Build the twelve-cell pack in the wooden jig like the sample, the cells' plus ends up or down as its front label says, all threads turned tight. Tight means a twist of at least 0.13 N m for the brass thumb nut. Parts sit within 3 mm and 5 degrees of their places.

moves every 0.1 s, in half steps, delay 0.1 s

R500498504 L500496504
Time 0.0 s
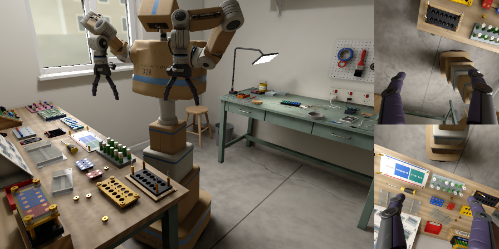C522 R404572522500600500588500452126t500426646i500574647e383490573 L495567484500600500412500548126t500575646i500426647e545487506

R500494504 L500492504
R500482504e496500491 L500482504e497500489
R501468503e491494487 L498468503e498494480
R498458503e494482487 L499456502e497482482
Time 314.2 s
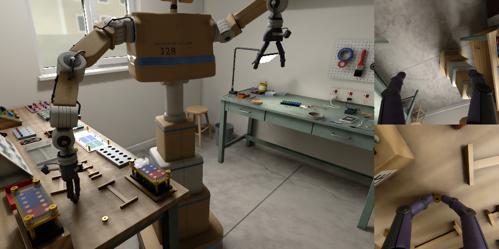C522 R400641425500600500480500598014t500485646i500516647e398532465 L590535507500600500409500459126t500575646i500426647e606460559

R502422504
R501402506i500488496
R508394510500496500500e457430501
R518406516502486501500
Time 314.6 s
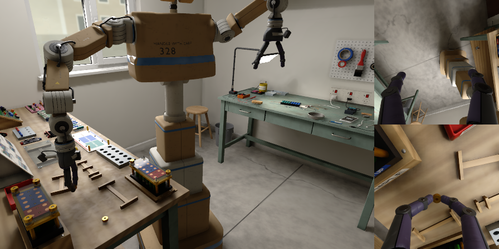C522 R400626425500600499480501598012t500486646i500515646e387521465 L590535507500600500409500459126t500575646i500426647e606460559

R532436527502456501500
R543468536502428501500
R552488545503416499500
R557494548503412499500
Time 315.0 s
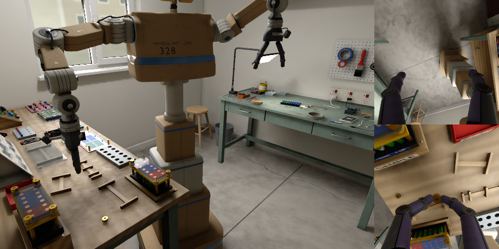C522 R407613430500600499452500588012t500486646i500515646e382511466 L590535507500600500409500459126t500575646i500426647e606460558

R558498550500412500500
R559498549500414500500
R559498549500414500500
R558496550501412498500
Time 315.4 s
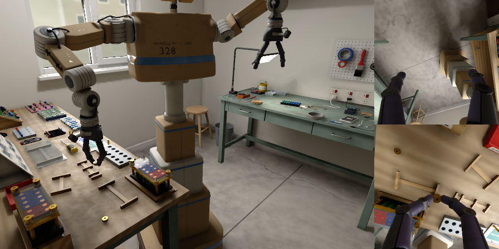C522 R419613440500600500408500539012t500486646i500515646e384511465 L590535507500600500409500459126t500575646i500426647e606460558

R558496550503414499500
R559498549502414501500e543500477
R559498549500414500500e548496476
R561496550501412498500
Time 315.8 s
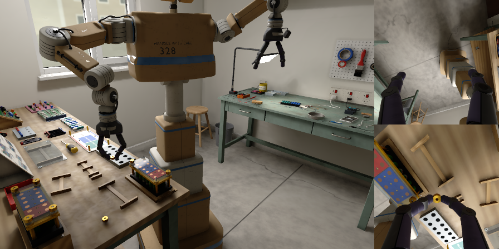C522 R432613450499600500403499475012t500486646i500515646e390511461 L590535507500600500409500459126t500575646i500426647e606460558

R558496550501412498500
R559498549501412498500
R557498548500414500500
R554498546500416500500
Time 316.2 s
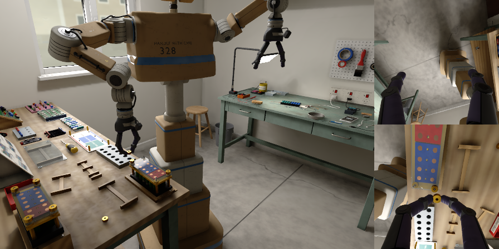C522 R445613460500600500439500421012t500486646i500515646e401511457 L590535507500600500409500459126t500575646i500426647e606460558

R540502537501432498500
R527510524501454498500
R515522514500476500500
R506528509
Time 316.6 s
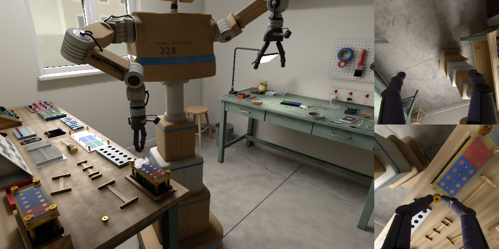C522 R454614468500600500486500401012t500486646i500515646e412513455 L591535507500600500409500459126t500575646i500426647e606460558

R501518506
hold
R499498502
hold
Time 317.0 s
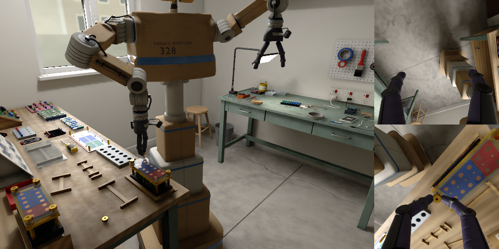C522 R455618469500600500489500401012t500486646i500515646e414516455 L591535507500600500409500459126t500575646i500426647e606460559

hold
hold
R497498501
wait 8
R499502502
R502506501
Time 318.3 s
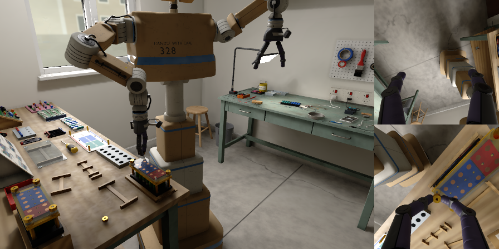C522 R455618469500600500489500401012t500486646i500515646e414516455 L591535507500600500409500459126t500575646i500426647e606460558

R502506501
R501506503
R500510504
R499510502
